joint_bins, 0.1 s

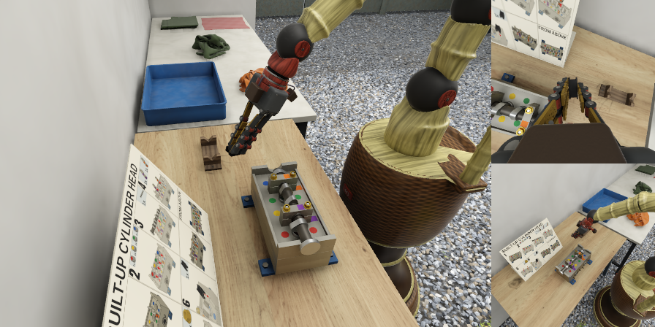R joints -6 -10 37 104 0 21 -17, 603 57 196, 47 4 -88, 35 -92 14, 18. Torso joints 165. Base. Camera 713 703 659, -16 -76 -63, -98 19 1

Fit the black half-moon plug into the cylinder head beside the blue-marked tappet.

126 121 128 135 126 134 146 0 126 128 128 128
